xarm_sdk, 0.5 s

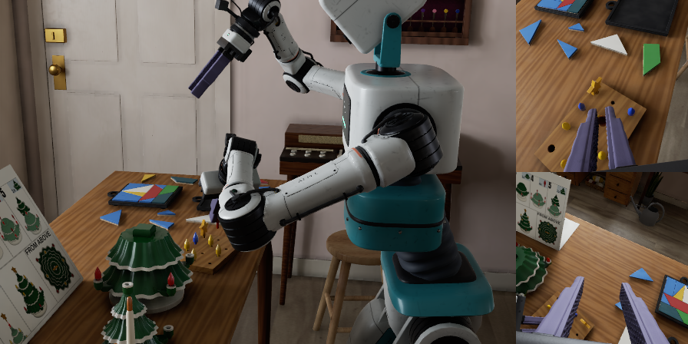R 493 -239 393, 62 16 -77, 25 -97 0, 52. L 432 -146 103, 27 -58 -77, -91 -42 0, 11. Base. Camera 244 1419 689, 6 -96 -29, -100 -6 1
right.set_servo_cartesian([493.1, -239.3, 392.7, -180.0, -40.1, 14.3])
right.set_gripper_position(343)
left.set_servo_cartesian([431.8, -146.1, 103.5, -179.7, -39.3, -65.6])
left.set_gripper_position(76)
base.move(0.0, 0.0, 0.0)

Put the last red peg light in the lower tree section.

left.set_servo_cartesian([424.2, -47.2, 135.2, -179.9, -38.6, -52.1])
left.set_gripper_position(0)
base.move(-0.3, -0.1, 0.0)
